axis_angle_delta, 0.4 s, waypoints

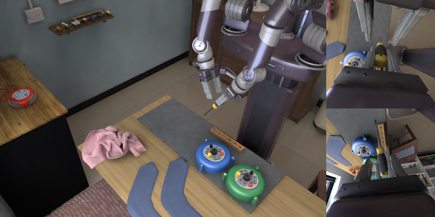R 346 -54 249, -1 45 -89, -100 0 1, 52. L 344 -9 234, 0 -49 -87, -100 1 -1, 31. Base. Camera 1125 474 976, -50 -55 -67, -74 67 0

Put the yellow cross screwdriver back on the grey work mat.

right position: -0.2 0.3 -0.8; rotation: 0.97 -0.02 0.23 0.2
left position: 0.0 0.0 0.1; rotation: -0.23 -0.74 -0.63 0.2; gripper: 1.5
base: 0.0 0.0 0.0
